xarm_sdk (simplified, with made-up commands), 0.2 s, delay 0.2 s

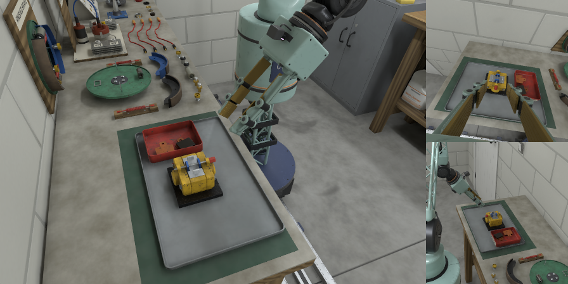R 524 -395 213, 1 -64 -77, -100 -2 0, 60. Base. Camera 1028 -633 637, -69 25 -68, 34 94 1
arm.set_servo_cartesian([524.2, -395.4, 213.2, 179.9, -39.8, -88.9])
arm.set_gripper_position(291)
base.move(0.0, 0.0, 0.0)

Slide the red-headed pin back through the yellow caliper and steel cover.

finish()
